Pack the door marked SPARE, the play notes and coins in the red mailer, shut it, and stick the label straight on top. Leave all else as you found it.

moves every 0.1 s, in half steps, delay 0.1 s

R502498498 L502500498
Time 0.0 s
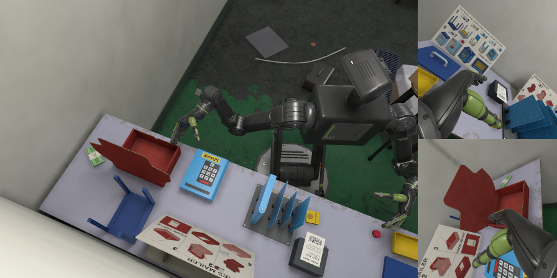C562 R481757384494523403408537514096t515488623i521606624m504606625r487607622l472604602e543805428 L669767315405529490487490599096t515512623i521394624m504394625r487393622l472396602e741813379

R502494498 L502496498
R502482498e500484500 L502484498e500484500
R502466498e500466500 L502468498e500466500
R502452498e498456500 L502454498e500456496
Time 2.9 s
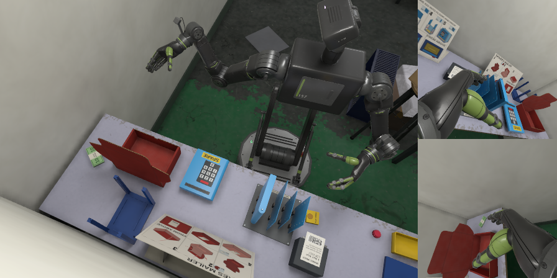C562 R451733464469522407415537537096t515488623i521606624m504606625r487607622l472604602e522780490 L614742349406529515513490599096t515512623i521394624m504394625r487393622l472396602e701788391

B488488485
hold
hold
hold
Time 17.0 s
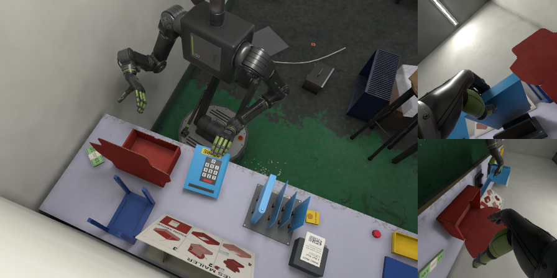C562 R416765432459547422589500454096t515488623i521606624m504606625r487607622l472604602e433796522 L511787385454520414509598518021t516480624i521443626m504445625r488446621l473447610e595790473

L513440511496516502500t499482496i499512495r500503499
L507458509498510502500t499481496i499512495m501504498
L502478504498506502500t499479495
Lt499478495i499513495m501505498r501503499l501501500e509496487
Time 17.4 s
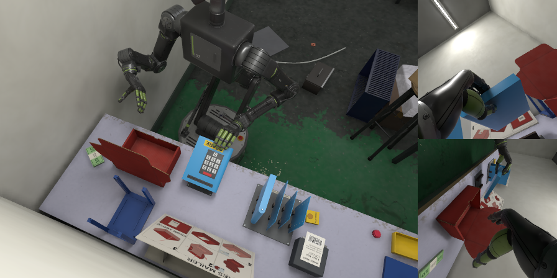C562 R417765432459547422589500454096t515488623i521606624m504606625r487607622l472604602e433796522 L513776388445518419510598515020t516480624i521444626m504445625r487447621l472448609e604783471

L500498500
Lt499476494i500514494m500505497
hold
Lt499474493i499515493m500506497
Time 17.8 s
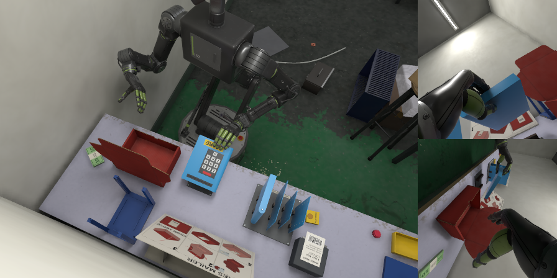C562 R417765432459547422589500454096t515488623i521606624m504606625r487607622l472604602e433796522 L513775388444518419510598515020t516480624i521444626m504445625r488447621l473448609e606783469

L496496500498504500500t499472492i498515493r500504498
L492492501498510500500
L484488502500520500500t499471492i500517493
L478482504500528500500t499470491i500518492m501507497
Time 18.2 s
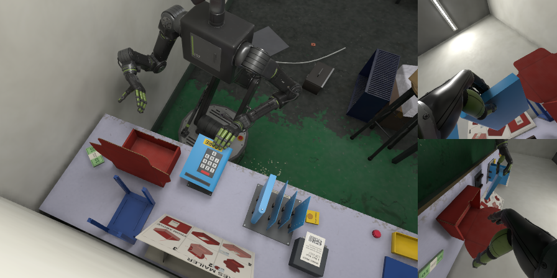C562 R417765432459547422589500454096t515488623i521606624m504606625r487607622l472604602e433796522 L512775388440518422511598514020t516479624i520444625m504445625r487448621l473448609e607782467

L475478506500534500500
L473478506500536500500t499468489i500519491m500507496
L471478505498536500500
L471478505498534498500t499466488i497520491m500508496
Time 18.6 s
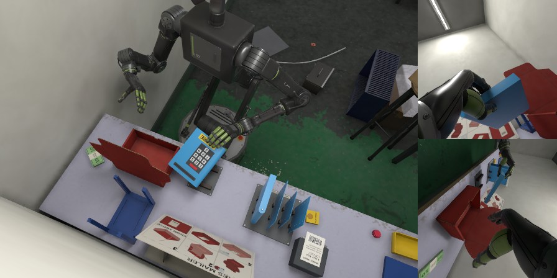C562 R417765432459547422589500454096t515488623i521606624m504606625r487607622l472604602e433796522 L505771390422519440515598511020t516480624i526446625m504446624r487447621l473447609e613775452

L471478505500534498500t500461487i492513494m501505498l499502499
L469478505500536500500t501459486i493513494
L468478503500536500500i496517492m501506497
L464478501500534498500t501463487i499521490m500508496r501505498l501502499
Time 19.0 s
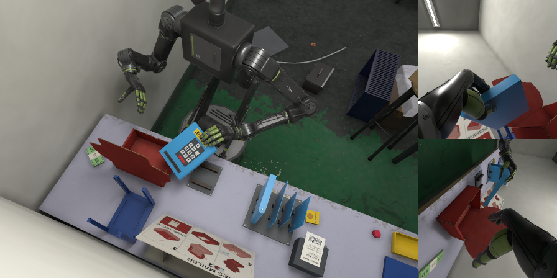C562 R417765432459547422589500454096t515488623i521606624m504606625r487607622l472604602e433796522 L498767392409520463519598507019t516479624i521444626m504445625r487447621l473447609e616766434

L458482496500534498500
L451484491500536496500
L443486487499536494500
L435488482499534494500t500464487l501500500
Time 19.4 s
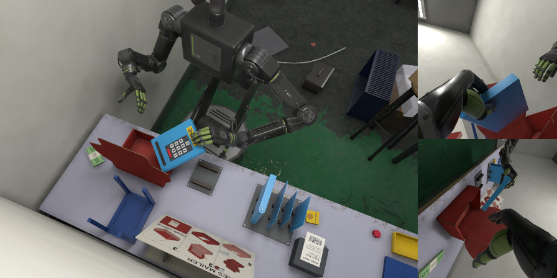C562 R417765432459547422589500454096t515488623i521606624m504606625r487607622l472604602e433796522 L488764392403523489523597502019t516479624i518444625m503446625r487448621l473449609e610761418

L432488480501534494500
L430488479501536494500
L434492480498536498500i502522489l499500500
L440496476498534500500
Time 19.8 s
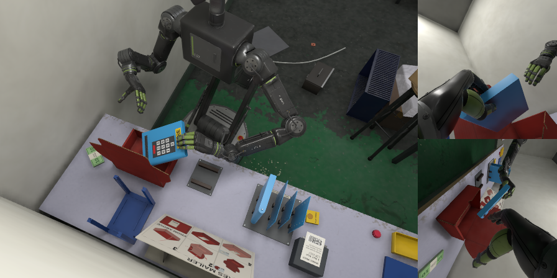C562 R417765432459547422589500454096t515488623i521606624m504606625r487607622l472604602e433796522 L473763388405528515527596495019t516479624i518444625m503446625r487448621l473448609e596760403

L446502473496534504500
L453506469495534508500
L455508470495534508500
L457508470493532507500
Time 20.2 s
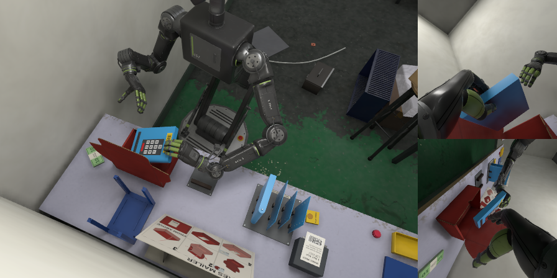C562 R416765432459547422589500454096t515488623i521606624m504606625r487607622l472604602e433796522 L462765382412526539522597486019t516479624i519444625m503446625r487448621l472448609e575761392

L462506476495526506500t499464487
L473504483498520504500
L485502493498512504500
hold
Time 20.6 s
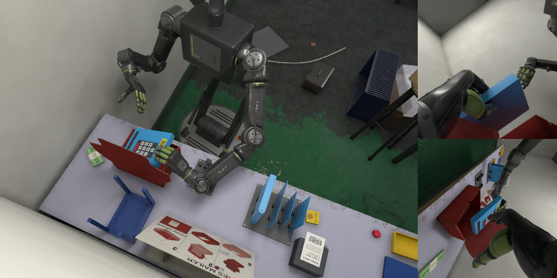C562 R416765432459547422589500454096t515488623i521606624m504606625r487607622l472604602e433796522 L455767377420524554516597480019t515479624i519444625m503446625r487448621l472448609e552760389

L502496500
hold
hold
hold
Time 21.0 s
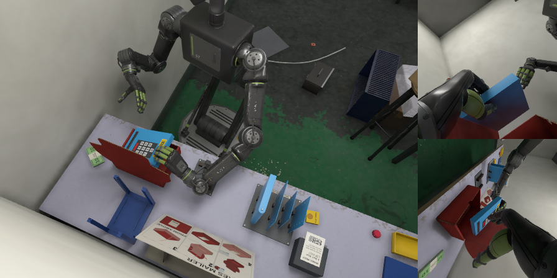C562 R416765432459547422589500454096t515488623i521606624m504606625r487607622l472604602e433796522 L455767377420524555515597479019t515479624i519444625m503446625r487448621l472448609e549760389

Lt498464487i501522489
L502494504
hold
hold
hold
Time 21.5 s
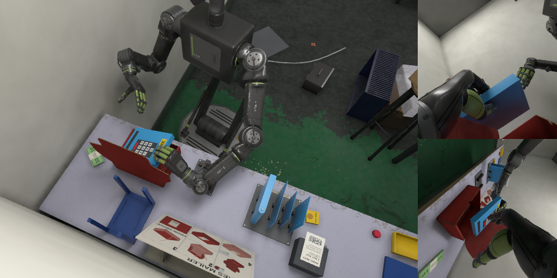C562 R416765432459547422589500454096t515488623i521606624m504606625r487607622l472604602e433796522 L455767377420524554515597479019t515479624i520444625m503446625r487447621l472447609e549759389

L484510502501500494500
L468524503499500488500
L463540509496500484500
L467554511494500483500
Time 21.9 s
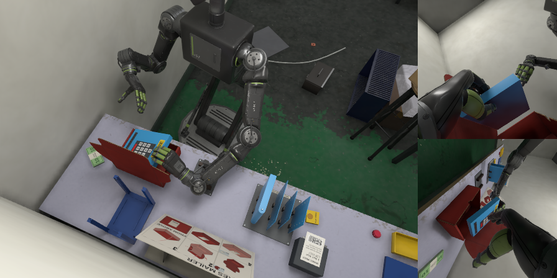C562 R416765432459547422589500454096t515488623i521606624m504606625r487607622l472604602e433796522 L451770378421528554520596479019t515479624i520444625m503446625r487447621l472447609e546759389

L475556510493500485500
L481548510493500487500
L487538509495500491500
L491526507
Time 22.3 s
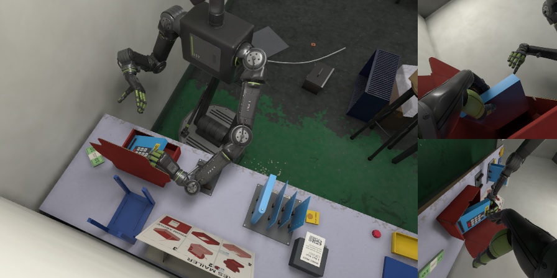C562 R416765432459547422589500454096t515488623i521606624m504606625r487607622l472604602e433796522 L445783379425540553531591474019t515479624i520444625m503446625r487447621l472447609e538760391

hold
L500500502
hold
L502496502500500500500
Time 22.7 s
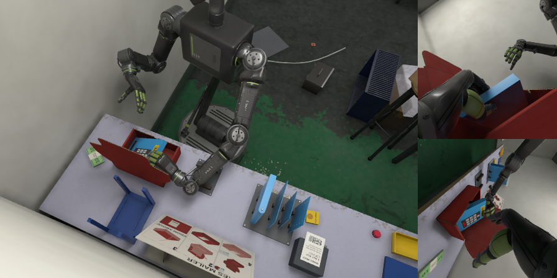C562 R416765432459547422589500454096t515488623i521606624m504606625r487607622l472604602e433796522 L444787380426542553532591473019t515479624i520444625m503446625r487447621l472447609e535761392

hold
hold
Lt498485497i500504498m500492500r500492500l497492501
Lt499500500i499493500r501493500l496488502
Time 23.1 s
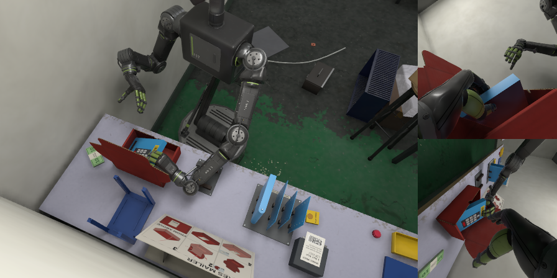C562 R416765432459547422589500454096t515488623i521606624m504606625r487607622l472604602e433796522 L444787380426543553533590473019t515479624i520444625m503446625r487447621l472447609e535761392

Lt500501500i498490501m500492500r501489502l496487502
Li498485502m500485504r500485504l498486501
Lt501500500i500485502m500485504r499485503l499486500
Li501484501m500485503r498485502l499486499
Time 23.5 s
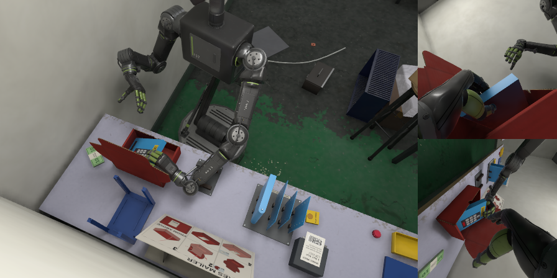C562 R416765432459547422589500454096t515488623i521606624m504606625r487607622l472604602e433796522 L444786380426542553533591473033t514480624i518432627m503433626r488433624l468431611e535761392

Li501484500m499484502r498485501l498487498
Li501484499m499484501r498484500l497487497
Li501485498m499484500r499484499l496487496
Li501487497m499484499r499484498l496488496
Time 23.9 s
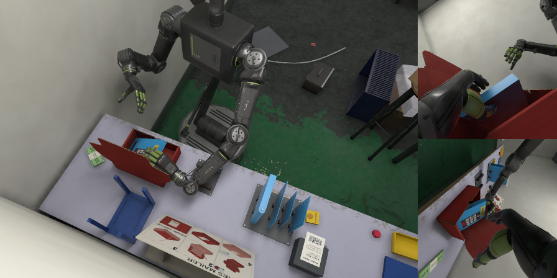C562 R416765432459547422589500454096t515488623i521606624m504606625r487607622l472604602e433796522 L444786380426542553533591473055t515481624i519411628m502412630r486413626l466413609e535761392

Li500488497m499484498r499484497l496488495
Li500489496m500484497r498485496l496489494
L502498502498498498500i500490496m500484496r498485494
L500496504495492489500i501492496m500484494r498485493l498495496
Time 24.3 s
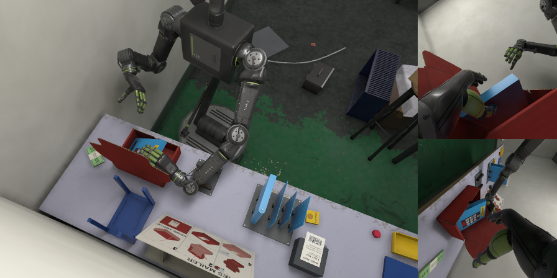C562 R416765432459547422589500454096t515488623i521606624m504606625r487607622l472604602e433796522 L444786380426542553533591473074t515481624i520394624m501391628r484392623l460397603e535761392

L498496504492486481500i501490495m499485493r499486492l498495496
L497496506490484475500i501489494m499485492r499486491
L497496506488482473500i501489494m499485492r499487491
L495494506486482473500i500490493m500486490r498487490l499496497
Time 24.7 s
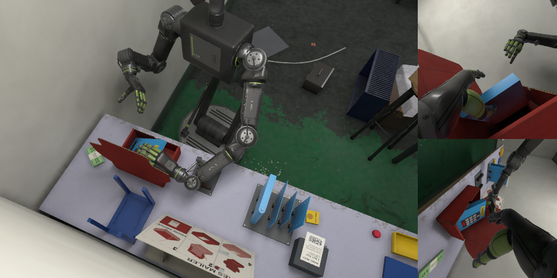C562 R416765432459547422589500454096t515488623i521606624m504606625r487607622l472604602e433796522 L443787380428554544546584471090t515480624i521381617m501370620r482373613l458392600e545759389

L495496506486484473500i500491493m500487489r499489490l499496496
L495498506486488473500i500492493m500488489r499493493l499496496
L495500506487492471500i501490492l498496496e504444480
L495500506487496471500i501490491m500495496
